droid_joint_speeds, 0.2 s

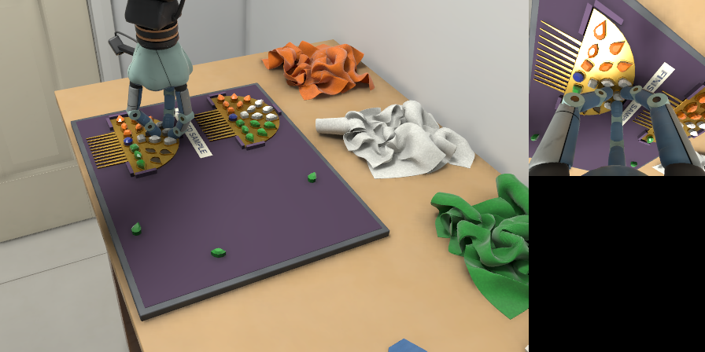R joints -34 45 80 -6 48 38, 469 330 832, -1 0 -100, 100 -1 -1, 14, tips 0 -15 147, 13 7 147, -13 8 147. Torso joints 251. Base. Camera 278 -388 1335, 36 69 -63, 90 -43 3

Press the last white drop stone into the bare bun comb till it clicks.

[0.00, 0.00, 0.00, 0.00, 0.00, 0.00, 0.90, 0.000, 0.000, 0.000, 0.000, 0.000, 0.000, 0.000, 0.000, 0.000, 0.000, 0.000, 0.000, 0.00]
